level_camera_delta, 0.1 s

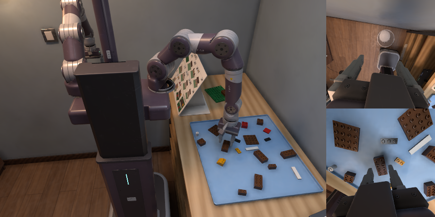R 280 835 792, 0 100 1, 90 0 -44, 44. L -461 689 1329, 0 100 0, 100 0 4, 94. Base. Camera 886, -2 62 79, 100 4 0

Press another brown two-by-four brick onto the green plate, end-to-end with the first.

R500500500500500500500 L500500500 B500500500
